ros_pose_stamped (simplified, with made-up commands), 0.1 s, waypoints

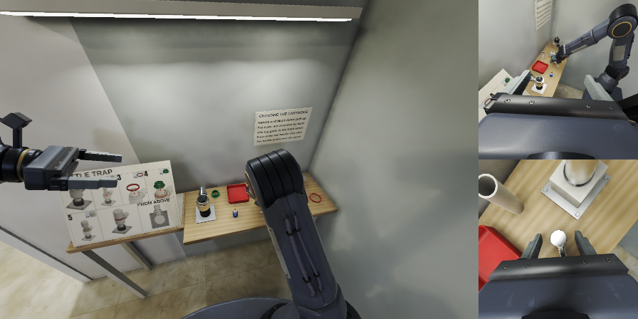R 526 -231 22, 33 -35 -88, -71 -70 1, 66. L 398 237 425, 24 -87 -43, -94 -32 12, 110. Base. Camera 58 -14 684, 77 -14 -62, -17 -98 0
right_pose: {position: {x: 0.5263, y: -0.2311, z: 0.0219}, orientation: {x: 0.895, y: -0.372, z: 0.227, w: 0.099}}
right_gripper: {position: 0.0656}
left_pose: {position: {x: 0.3984, y: 0.2371, z: 0.4246}, orientation: {x: 0.704, y: -0.465, z: 0.403, w: 0.354}}
left_gripper: {position: 0.1100}
base: {forward: 0.0000, left: 0.0000, turn_left: 0.000}

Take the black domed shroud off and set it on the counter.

right_pose: {position: {x: 0.5276, y: -0.2338, z: 0.0569}, orientation: {x: 0.895, y: -0.372, z: 0.227, w: 0.098}}
left_pose: {position: {x: 0.3982, y: 0.2372, z: 0.4247}, orientation: {x: 0.704, y: -0.465, z: 0.403, w: 0.353}}
base: {forward: -0.0001, left: 0.0001, turn_left: 0.000}
